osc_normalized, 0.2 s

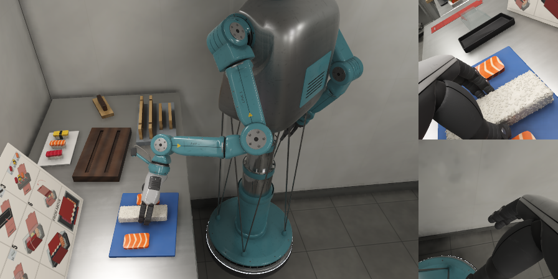R 12 -247 731, 29 42 -86, 17 -91 -38, 96, tips 15 -12 123, 21 106 124, 4 106 125. L 44 614 932, 21 20 -96, 69 -72 0, 48, tips 15 -15 125, 21 -78 126, 4 -78 125. Base. Camera -550 1013 1794, 49 -59 -64, -76 -65 1

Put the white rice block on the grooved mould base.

[0.000, 0.000, 0.000, 0.000, 0.000, 0.000, -1.00, 0.000, 0.000, 0.000, 0.000, 0.000, 0.000, 0.000, 0.000, 0.000, 0.000, 0.000, 0.000, 0.000, 0.000, 0.000, 0.12, 0.000, 0.036, 0.001, 0.000, -0.033, 0.001, 0.000, -0.044, 0.001, 0.000, 0.000, 0.000]
